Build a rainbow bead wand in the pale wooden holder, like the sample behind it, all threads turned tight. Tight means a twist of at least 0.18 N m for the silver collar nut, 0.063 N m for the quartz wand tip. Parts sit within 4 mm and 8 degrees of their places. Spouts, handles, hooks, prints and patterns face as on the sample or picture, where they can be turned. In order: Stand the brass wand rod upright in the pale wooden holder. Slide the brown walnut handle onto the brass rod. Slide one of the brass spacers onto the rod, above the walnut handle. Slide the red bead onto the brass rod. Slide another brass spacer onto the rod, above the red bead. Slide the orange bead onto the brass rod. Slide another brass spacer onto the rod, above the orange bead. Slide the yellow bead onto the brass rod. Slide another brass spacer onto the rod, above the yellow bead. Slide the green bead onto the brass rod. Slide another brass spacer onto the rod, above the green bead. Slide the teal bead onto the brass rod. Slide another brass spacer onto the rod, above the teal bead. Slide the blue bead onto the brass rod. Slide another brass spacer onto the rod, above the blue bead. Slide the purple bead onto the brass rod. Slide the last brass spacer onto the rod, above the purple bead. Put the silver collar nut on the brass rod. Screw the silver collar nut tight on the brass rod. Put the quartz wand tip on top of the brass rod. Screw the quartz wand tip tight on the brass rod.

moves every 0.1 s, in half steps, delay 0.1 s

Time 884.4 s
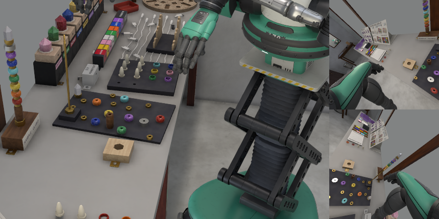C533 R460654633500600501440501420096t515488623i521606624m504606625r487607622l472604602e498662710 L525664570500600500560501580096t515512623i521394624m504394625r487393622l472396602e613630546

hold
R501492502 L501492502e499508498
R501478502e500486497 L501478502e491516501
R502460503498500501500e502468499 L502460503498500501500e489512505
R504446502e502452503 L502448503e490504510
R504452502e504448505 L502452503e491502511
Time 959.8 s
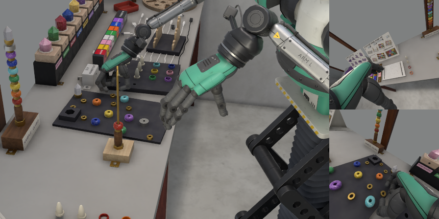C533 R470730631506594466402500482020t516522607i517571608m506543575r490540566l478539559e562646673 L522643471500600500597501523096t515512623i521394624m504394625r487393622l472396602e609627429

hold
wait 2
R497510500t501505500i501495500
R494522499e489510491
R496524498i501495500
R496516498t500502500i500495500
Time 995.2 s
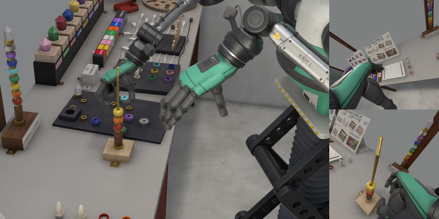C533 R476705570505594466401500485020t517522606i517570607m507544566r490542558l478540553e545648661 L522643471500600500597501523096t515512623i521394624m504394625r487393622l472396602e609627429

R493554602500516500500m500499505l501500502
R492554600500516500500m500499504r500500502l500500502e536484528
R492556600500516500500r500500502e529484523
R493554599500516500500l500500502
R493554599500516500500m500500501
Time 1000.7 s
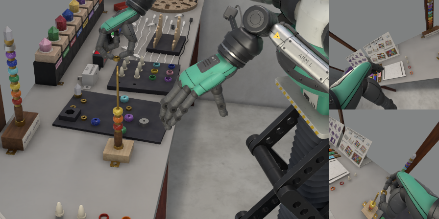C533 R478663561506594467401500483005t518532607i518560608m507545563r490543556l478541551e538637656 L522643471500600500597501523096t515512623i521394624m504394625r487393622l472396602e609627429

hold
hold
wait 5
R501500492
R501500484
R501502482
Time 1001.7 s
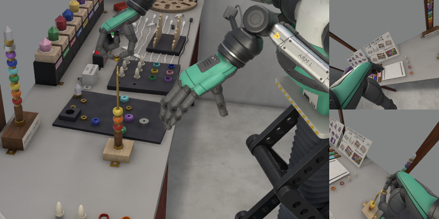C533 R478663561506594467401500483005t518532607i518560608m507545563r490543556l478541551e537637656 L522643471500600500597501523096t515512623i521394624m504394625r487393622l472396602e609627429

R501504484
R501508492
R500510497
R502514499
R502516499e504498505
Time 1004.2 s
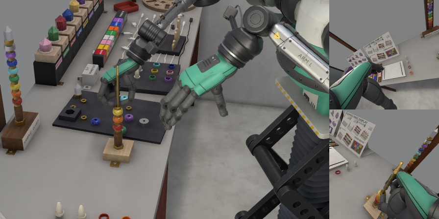C533 R478698559506594467401500483007t518531607i518561608m507545563r490543556l478541551e539647655 L522643471500600500597501523096t515512623i521394624m504394625r487393622l472396602e609627429

R498532548t499490500i499511499m500500506r500498506l500498505
R501564556t499491500i499511499m500500506r500499505l500499504
R506590552m500500506r500499503
R510600545m500499505r500500502l500500502
R514602542r500500502
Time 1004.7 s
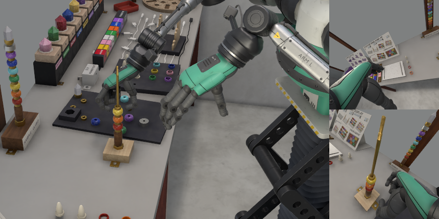C533 R478712571506594467402500483024t517520607i517574607m507544571r490541561l478540555e545648661 L522643471500600500597501523096t515512623i521394624m504394625r487393622l472396602e609627429

R514596542t500500499r500500502
R511570539r500500502l501500502
R510540530r500500502
R504516519r500500502
Rm500500501l500500501
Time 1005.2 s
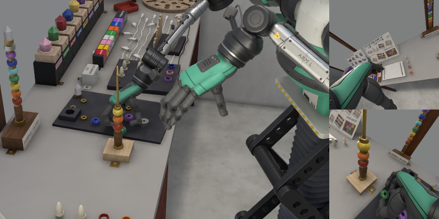C533 R481730581506594467401500483024t517520606i517574607m507543574r490541565l479540558e550653663 L522643471500600500597501523096t515512623i521394624m504394625r487393622l472396602e609627429

Rr500499501
R500498500
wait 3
R496512501t500504500i500495500
R490524500
R493528500i500495500e490506490
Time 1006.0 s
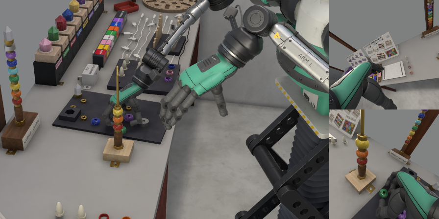C533 R480732581506594467401500483021t517521606i517572607m507543574r490540566l478540559e550654663 L522642471500600500597501523096t515512623i521394624m504394625r487393622l472396602e609627429

R497520500500498500500i500495500
R500510500t500503500
Ri501496500
R500500500t501503500i501495500
Rt501503500
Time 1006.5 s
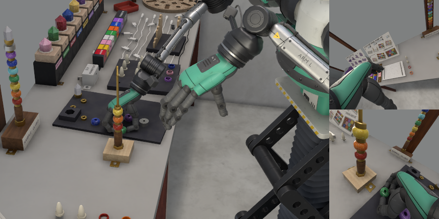C533 R479736581506594467402500482014t517526606i518565607m507543574r490540566l478540559e549654662 L522643471500600500597501523096t515512623i521394624m504394625r487393622l472396602e609627429

Rt501500500i499500500
Rt500502499i500498499m500500498r500500499l501500499
Rt500505498i501496497m500500497r500500497l501500497
R500498500i501495497m500500497
R500484500t500506498i501493497m500500497r500500497
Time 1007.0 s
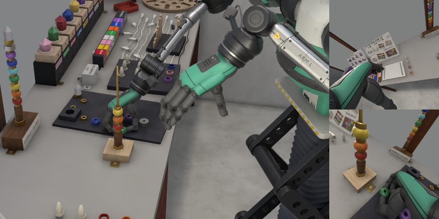C533 R479736581506594467402500482012t518527606i518564607m507543573r490540565l479540558e549654662 L522643471500600500597501523096t515512623i521394624m504394625r487393622l472396602e609627429

R500462500i501493498m500500497r500500497l500500498
R499432496m500500497l500500498
R499406488m500500497r500500497l500501498
R497392482
R495388479m500500497r500501497l500501498
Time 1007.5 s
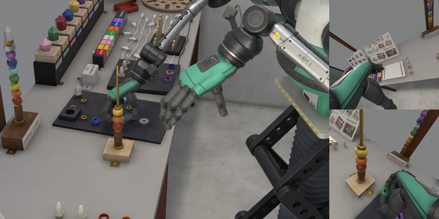C533 R479723580506594467402500482010t517529606i518564608m507543568r490540560l479540554e550649665 L522643471500600500597501523096t515512623i521394624m504394625r487393622l472396602e609627429

R495388476
R493388478m500500497r500501498l500501498
R495388479e489470498
R496388478e484468495
R495386476m500501499r499501499l500500499
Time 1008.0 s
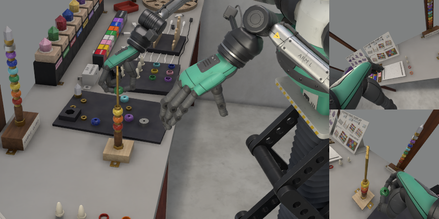C533 R478694575506594467402500482010t517529606i518564608m507543564r490541557l478542552e548642665 L522643471500600500597500523096t515512623i521394624m504394625r487393622l472396602e609627429

R497390475499500498500
R496396468
R500412460m500501500r500502499
R502442459
R503470463
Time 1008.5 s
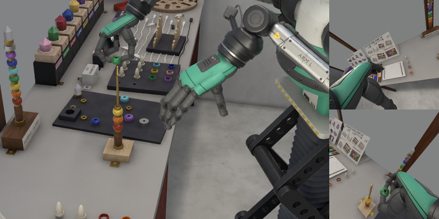C533 R477667567506594466402500482011t517529606i518564608m507545563r490542556l478542551e542636661 L522642471500600500597501523096t515512623i521394624m504394625r487393622l472396602e609627429

R502490476
hold
hold
hold
hold
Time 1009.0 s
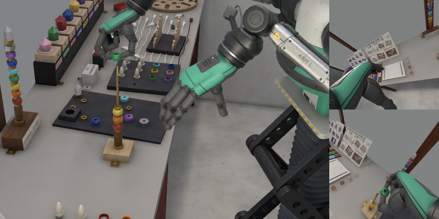C533 R478664562506594466402500482011t517529606i518564608m507545563r490543556l478542551e538636657 L522643471500600500597501523096t515512623i521394624m504394625r487393622l472396602e609627429

hold
Rt499504499
hold
R500498500
hold
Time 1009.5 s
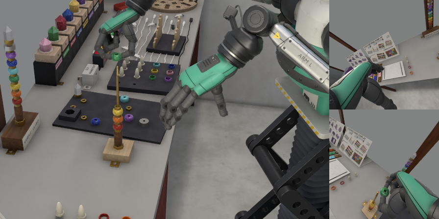C533 R478664562506594466402500482011t516529607i518564608m507545563r490543556l478542551e538636657 L522643471500600500597501523096t515512623i521394624m504394625r487393622l472396602e609627429

hold
hold
R503500490
R503500480
R503502478
R503504483
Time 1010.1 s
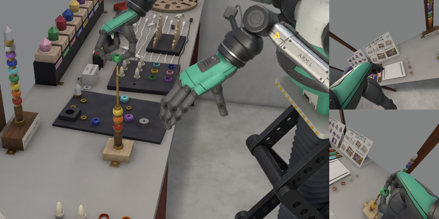C533 R478664559506594466402500482011t516529607i518564608m507545563r490543556l478542551e537636655 L522643471500600500597501523096t515512623i521394624m504394625r487393622l472396602e609627429

R503508490
R500512497
R500516500
R500518500e502498503
R500520500
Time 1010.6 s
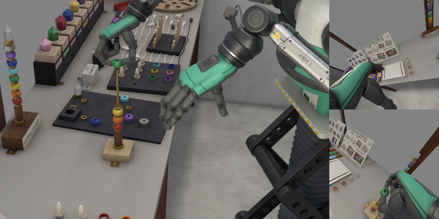C533 R478667558506594466402500482011t516529607i518564608m507545563r490543556l478542551e536637655 L522643471500600500597501523096t515512623i521394624m504394625r487393622l472396602e609627429

R500526500
R501548502
R500568500
R500582500
R500586500
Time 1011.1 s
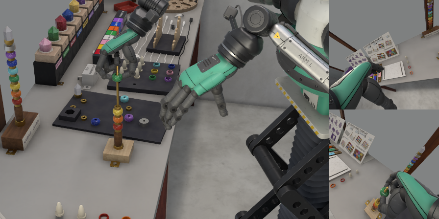C533 R478681558507594466402500482011t516529607i518564608m507545563r490543556l478542551e538641655 L522643471500600500597501523096t515512623i521394624m504394625r487393622l472396602e609627429

R500580500
R500568500
R501548502
R501528502
R500514500
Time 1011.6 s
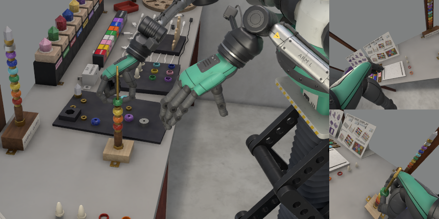C533 R478696558506594466402500482011t516529607i518564608m507545563r490543556l478542551e539647655 L522643471500600500597501523096t515512623i521394624m504394625r487393622l472396602e609627429

Re497494500
hold
hold
R500498500t501503498i501494498
Rt500501499i500498499
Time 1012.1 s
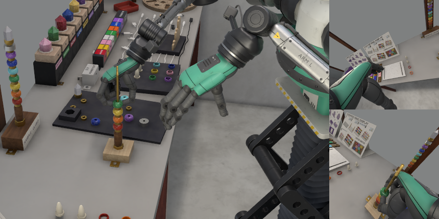C533 R478697558506594466402500482011t517529607i518564608m507545563r490543556l478542551e538646655 L522643471500600500597501523096t515512623i521394624m504394625r487393622l472396602e609627429

R501496504t500499500i500501500
R500496510t499498500i500501500
R497496522t499498500i500501500
R492500536t500497500i500502500
R480512557501502502500t499494501i499506499m500499502r500499501l500499501
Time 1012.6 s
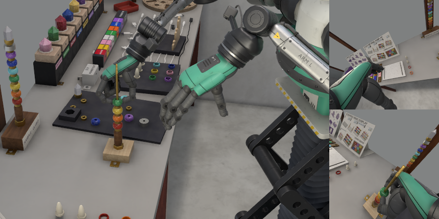C533 R478696561506594466402500482015t516526607i517566608m507545563r490543556l478542551e540646656 L522643471500600500597501523096t515512623i521394624m504394625r487393622l472396602e609627429

R464528573503502500500t500496499m500499505r500499502
R452542580504504499500m500498507r500498506l500499504
R445550577506504501500t501501499m500499507r500499504l501498505
R443554574506504501500m500500506r500499507l501499505
R443556574506504501500i500499500r500499505
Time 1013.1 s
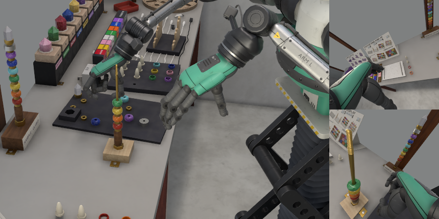C533 R465707581505595470401500485020t516522606i517572607m507543572r490541562l478539556e544646661 L522643471500600500597501523096t515512623i521394624m504394625r487393622l472396602e609627429

R443554574506506501500r500499503l500500503e494506492
R441556575506506501500r500500502e491506487
R441554575505506504500r500500501
R443556574507504502500l501500501
R444554573506504501500
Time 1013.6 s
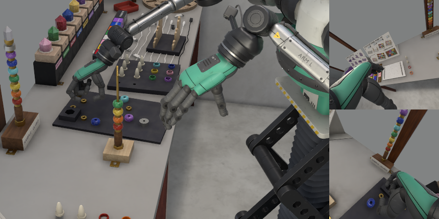C533 R450722600503597474401500489019t517523606i517571607m507544574r490540566l478539559e542649657 L522643471500600500597501523096t515512623i521394624m504394625r487393622l472396602e609627429

R447550566504504502500
R459538552
R473524534
R487510517
R496502505
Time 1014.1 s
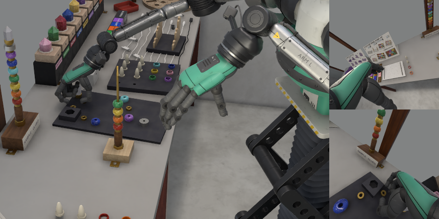C533 R440730612502597475400500491019t517523606i517571607m507544574r490540566l479539559e538653651 L522643471500600500597501523096t515512623i521394624m504394625r487393622l472396602e609627429

R500500500
hold
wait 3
R496510501t501505500i501495500
R493522500502500499500
R494526499i500495500
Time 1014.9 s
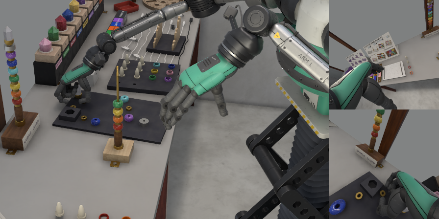C533 R439732612502597476400500491016t517525606i517568607m507544574r490540566l479539559e538654650 L522642471500600500597501523096t515512623i521394624m504394625r487393622l472396602e609627429

R496518498i500495500
R500508500t500501500
R500502500t500502500i501495500
Rt500503500i501495500
Rt500504500i501495500
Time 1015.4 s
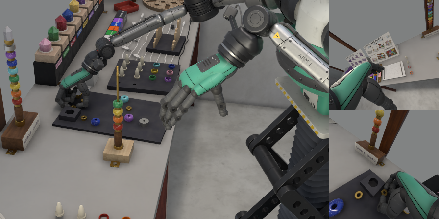C533 R439735612502597476400500491007t518530606i518560608m507544574r490540566l479539559e537656647 L522642471500600500597501523096t515512623i521394624m504394625r487393622l472396602e609627429

Rt500504500i500495500
Rt500501499i500498499
Rt500503498i500496497m500500498r500500498l500500498
Rt500506497i501494496m500500497r500500497
Rm500500497r500500497l501500497
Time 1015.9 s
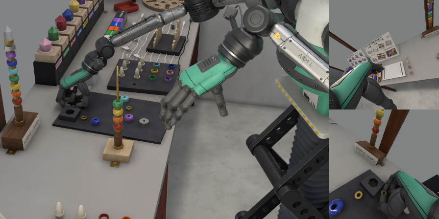C533 R439735612502597476400500491006t518531606i518560608m507544573r490540565l479539558e537656647 L522643471500600500597501523096t515512623i521394624m504394625r487393622l472396602e609627429

R502498499t500504497m500500497r500500497
R502486499m500500497r500500497l501501498
R502466496m500500497r500500497l500500498
R511440485
R526420471500498500500t499503498m500500497r500500497l500500498e515456544
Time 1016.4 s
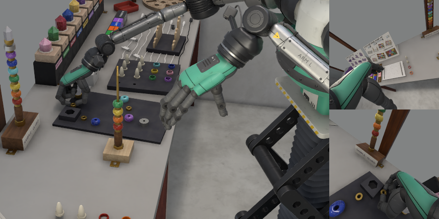C533 R440729610502597476400500491005t519532606i518560608m507544568r490540560l479539555e538653651 L522643471500600500597500523096t515512623i521394624m504394625r487393622l472396602e609627429

R537412456e517454544
R545414447499496498500m500500497r500501497l500501498e520460537
R549416442
R548414440499496498500
R550416439499496498500m500501498r499501499l500501499
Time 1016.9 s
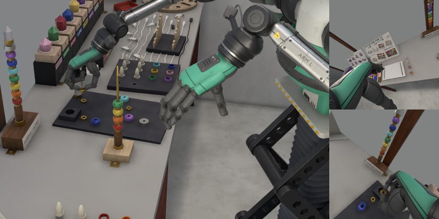C533 R450709599502597476401500489005t519532606i518560608m507544564r490541557l479540552e542645659 L522642471500600500597501523096t515512623i521394624m504394625r487393622l472396602e609627429

R548414440500496500500
R549416442500496500500
R549414442499496498500r500502499l500501499
R549416442499496498500
R548414440499496498500e489474495
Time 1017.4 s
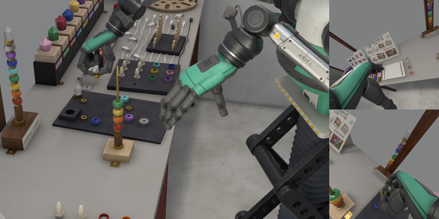C533 R463687584503597476401499486005t519532606i518560608m507545562r490543556l478542551e544639662 L522643471500600500597500523096t515512623i521394624m504394625r487393622l472396602e609627429

R548416440499496498500
R548418440500496500500
R543426436500496500500
R537438436
R526462444500498497500
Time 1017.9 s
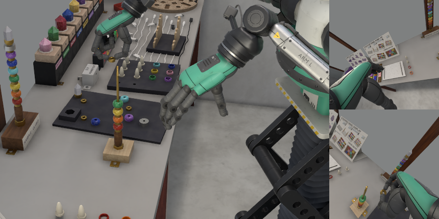C533 R475667569503597476401499483005t519532606i518560608m507545562r490543556l478542551e540634660 L522642471499600500597501523096t515512623i521394624m504394625r487393622l472396602e609627429

R514480458
R505492476
hold
hold
R500500500
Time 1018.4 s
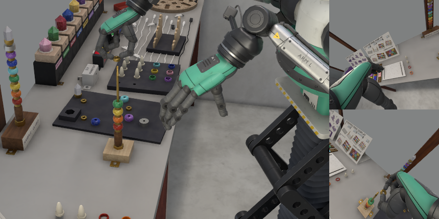C533 R478663562505597476402500482005t519532606i518560608m507545562r490543556l478542551e535633654 L522643471500600500597501523096t515512623i521394624m504394625r487393622l472396602e609627429

hold
Rt498503498i502493496
hold
hold
R501500494
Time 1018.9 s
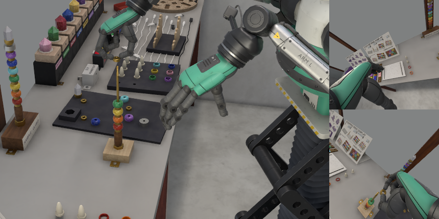C533 R477663561505597476402500482005t517532607i519560608m507545562r490543556l478542551e535633654 L522643471500600500597501523096t515512623i521394624m504394625r487393622l472396602e609627429

R502500486
R503500483
R502502486
R500506493
R500512497
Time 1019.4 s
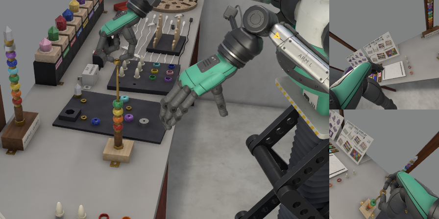C533 R478664558505597476402500482005t517532607i519560608m507545562r490543556l478542551e534633652 L522643471500600500597501523096t515512623i521394624m504394625r487393622l472396602e609627429

R500514500
R500516500
R500524500496500501500
R501538502492500499500e512510513
R501562502486500498500e517520517
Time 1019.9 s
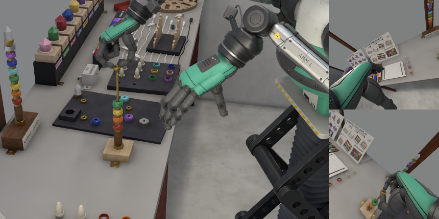C533 R478669558504597474402500482005t517532607i519560608m507545562r490543556l478542551e534635652 L522643471500600500597501523096t515512623i521394624m504394625r487393622l472396602e609627429

R500582503483500497500e521526522
R501592502
R500584500
R500560497
R500538500
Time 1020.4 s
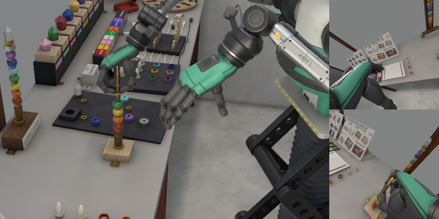C533 R478689558506594467402500482005t517532607i519560608m507545562r490543556l478542551e538641656 L522642471500600500597501523096t515512623i521394624m504394625r487393622l472396602e609627429

R501516502
R501506502
hold
hold
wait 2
Rt500502499i500496498
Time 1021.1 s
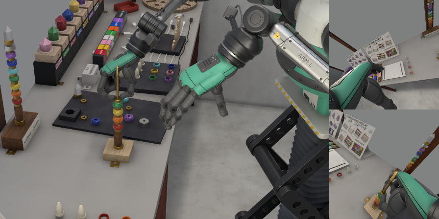C533 R478692558506594467402500482005t517532607i519560608m507545562r490543556l478542551e538643655 L522643471500600500597501523096t515512623i521394624m504394625r487393622l472396602e609627429

R500498500t501500500i500499500
R500498503t500499500i500501500
R499496508t500498500i500502500
R497498522t500497500i500503500
R496500538t499493501i499508500m500499505r500499502l500499501
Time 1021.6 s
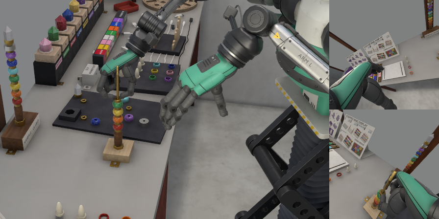C533 R478692559506594467402500482007t517531607i519561608m507545562r490543556l478542551e538643656 L522643471500600500597500523096t515512623i521394624m504394625r487393622l472396602e609627429

R497514564t499489500i498512500m500498507r500498506l501498505
R500530584t499492500m499499509r500498504l500498504
R503548595r500497504l501498505
R505558595m500501504r500498504l501499504
R508564596l501500504
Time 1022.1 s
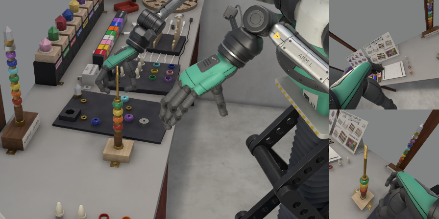C533 R477699578506594467402500482023t516520607i517573608m506543572r490540562l478539556e548641665 L522643471500600500597501523096t515512623i521394624m504394625r487393622l472396602e609627429

R508564596m500500502l500500502
R508562596r500501502l500500501
R507562594l500500501
R507564594
R509562593
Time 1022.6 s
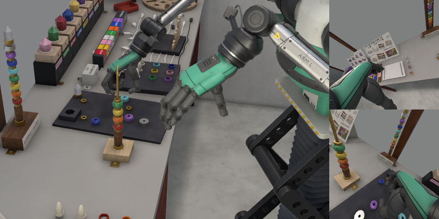C533 R479716603506594466402500482024t516520607i517574608m506543574r490540565l478539559e559639674 L522643471500600500597501523096t515512623i521394624m504394625r487393622l472396602e609627429

R509560593
R507556587
R505542568
R503528545
R502514523
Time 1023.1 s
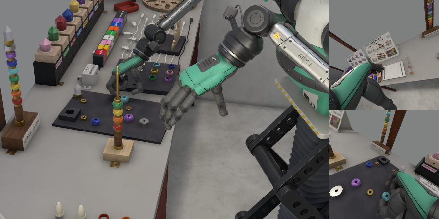C533 R480730624506594466402500483024t516520607i517574608m506543574r490540566l478539560e564638676 L522642471500600500597501523096t515512623i521394624m504394625r487393622l472396602e609627429

hold
hold
hold
hold
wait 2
R494512499t501506500i500495500
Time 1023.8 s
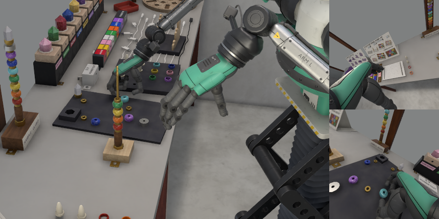C533 R480730625506594466402500483024t516520607i517574608m506543574r490540566l478539560e564639676 L522643471500600500597501523096t515512623i521394624m504394625r487393622l472396602e609627429

R492524499
R494528499i500494500
R496520501i501494500e491504494
R498510501i501494500e492500496
R498502501t500501500i501494500
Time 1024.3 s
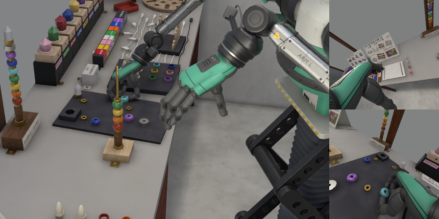C533 R479735625506594466402500482014t517526607i517567608m506543574r490540566l478539560e562641674 L522643471500600500597501523096t515512623i521394624m504394625r487393622l472396602e609627429

Rt500499499i500499499
Rt500502498i500498498m500500498r500500499l501500499
Rt500505498i500496497m500500497r500500497l501500497
R500498500m500500497
R500484500t500506499i501493498m500500497r500500497l501500497
